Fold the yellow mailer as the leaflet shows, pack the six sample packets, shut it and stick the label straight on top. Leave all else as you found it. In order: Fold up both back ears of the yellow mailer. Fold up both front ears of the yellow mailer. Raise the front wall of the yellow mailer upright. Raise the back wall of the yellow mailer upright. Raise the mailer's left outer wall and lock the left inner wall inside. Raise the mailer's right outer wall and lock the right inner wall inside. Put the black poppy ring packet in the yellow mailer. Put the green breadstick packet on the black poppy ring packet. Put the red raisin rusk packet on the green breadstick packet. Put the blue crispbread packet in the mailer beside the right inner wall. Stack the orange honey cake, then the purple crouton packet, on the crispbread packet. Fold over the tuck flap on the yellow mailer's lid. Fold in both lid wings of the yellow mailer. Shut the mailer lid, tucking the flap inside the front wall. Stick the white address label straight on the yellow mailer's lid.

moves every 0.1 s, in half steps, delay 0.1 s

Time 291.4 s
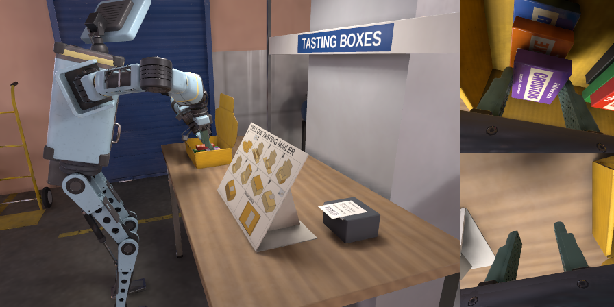C518 R470591569513599504469500595040e442511496 L472616621545588514469500595053e413535676

L500500500
hold
hold
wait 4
L500496500
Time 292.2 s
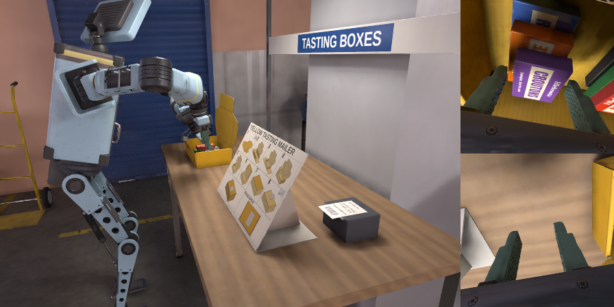C518 R470591569513599504469500595040e442511496 L471616621545588514469500595069e413536676

L500476500
L500452500
L500442500
L496444504496498501494
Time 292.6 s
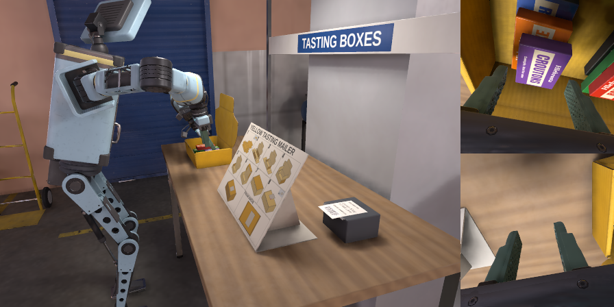C518 R470591569513599504469500595040e442511496 L472611621545588514469500595069e413533677

L477444525477488499500e484468567
L459444550456476494500e461476616
L453444567446470496500
L458442572443470498500
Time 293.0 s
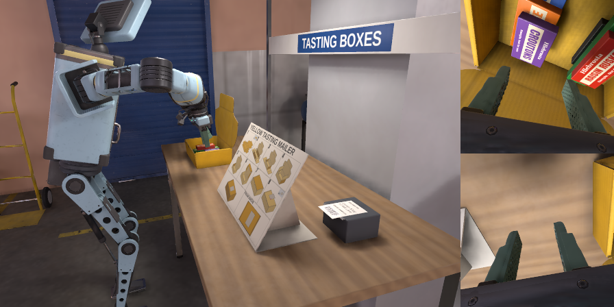C518 R470591569513599504469500595040e443511496 L467599626546589504461516591063e409527691

L467444573445470503500
L474442574445470505492
L479442574445470508500e404500593
R498502507 L486442579443472512500e404496579
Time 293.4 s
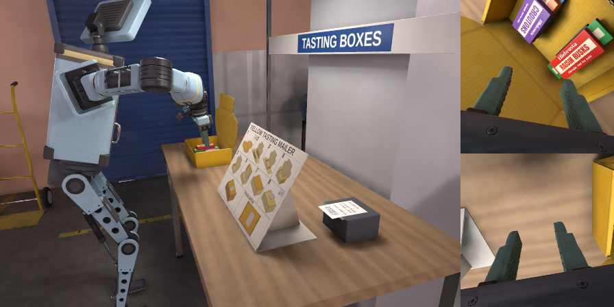C518 R470591569513599504469500595040e442511496 L459584644547585476440551562055e391528718

R487508542 L495440579443474515500
R478514579 L502442578443474518500
R477516598e541498590 L509444577446476521500
R480522598e537502597 L515446574446478524495
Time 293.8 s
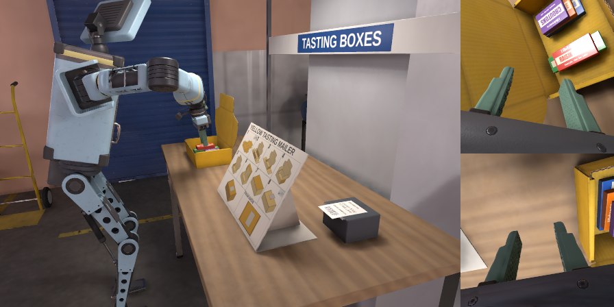C518 R467593580513599504469500595040e447512504 L458572661545575451424561523055e372528732

R482538589e530518590 L519448564447480528500
R485552572e522530578 L527448557447482531500
R492540541 L534456548447484534500
L540458537448486535500
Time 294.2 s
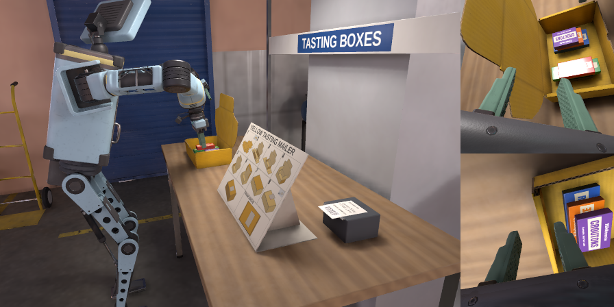C518 R463602598513599504469501595040e453515523 L463561675539560430411545490050e367530734

R500502500 L545466521449488537500
L551470507451490538500
L558480486452494542500
L557486471456496541500
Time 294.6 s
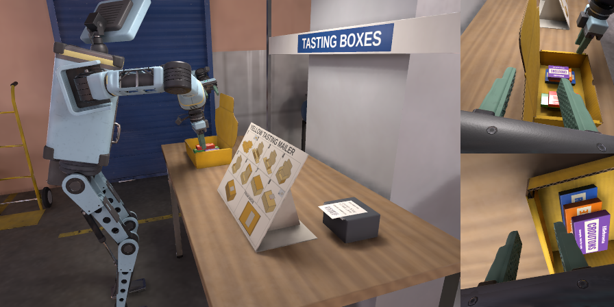C518 R463602598513599504469500595040e454516525 L473553679531541414405510471050e377534728

L535494476474498525500e549518456
L512498492491498508500
R499498501
hold
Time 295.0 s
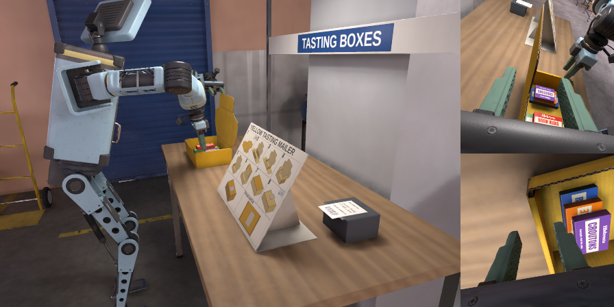C518 R463602598513599504469500595040e454516525 L480552675526530408405490470050e388537719

R500506500 L501504499500500500492
R500530500 L508508482
R497556500500500500490 L512512466500500503491e513518485
R496568498 L515516461498500504500
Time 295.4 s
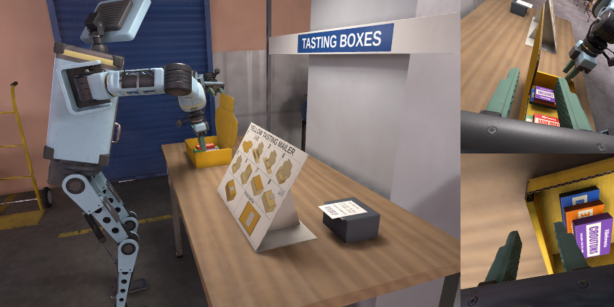C518 R463606598513599504469500595040e454518526 L480553672526530408405490470036e388537719

R496564498500500500467 L515514464498498504465
R500538500 L509506478
R499514501
hold
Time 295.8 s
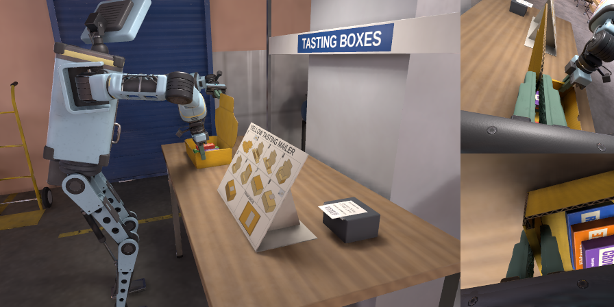C518 R462617598513599504469500595010e454525528 L483555666526530408406487469003e391540715

hold
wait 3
L499502501502500496500
L490502498509500472500
L479504495519500447500
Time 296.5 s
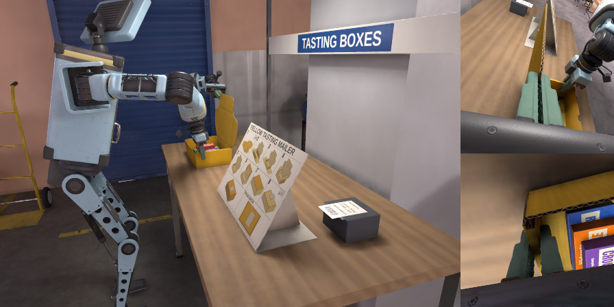C518 R462617598513599504468500595009e454525528 L482555666527530408406489469002e391540716

L472506494523500434500
L475510494525500430500
L478514494525500427500
L479518495523500429500e447540517
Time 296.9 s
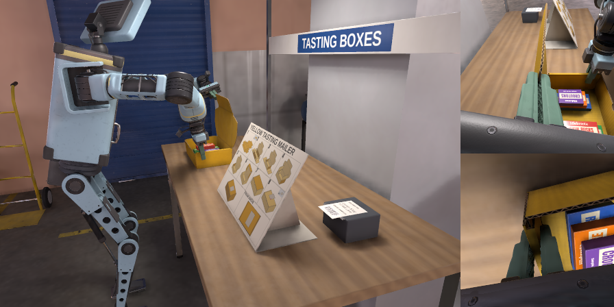C518 R462617598513599504468500595009e454525528 L478556664540529413411534470002e380547723

L480522497525500430500e452542510
L482524495525502430500e456552500
L486526497525502430500e463560490
L489526497525500430500e468562481
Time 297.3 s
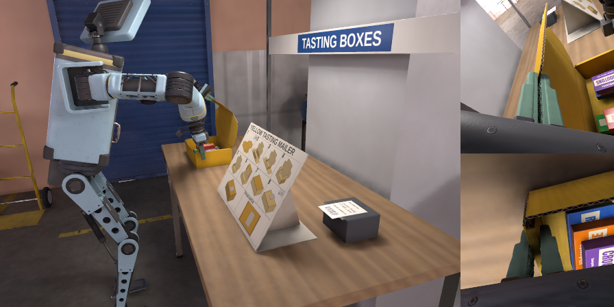C518 R462617598513599504468500595009e454525528 L473559663553519417441578480002e369557725

L493528498523500431500e473566471
L497528500523500431500
L500528500526500431500
L503528500525500430500
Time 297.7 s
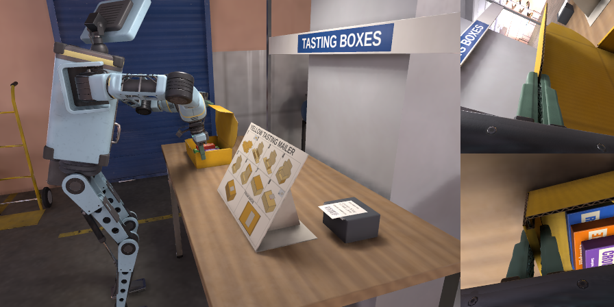C518 R462617598513599504469500595009e454525528 L471565662559503419488599495002e363571719

L508526503525498430500
R500504497 L510524505525498430500
L514522506523498431500e527528444
L514518506519498438500e530514456
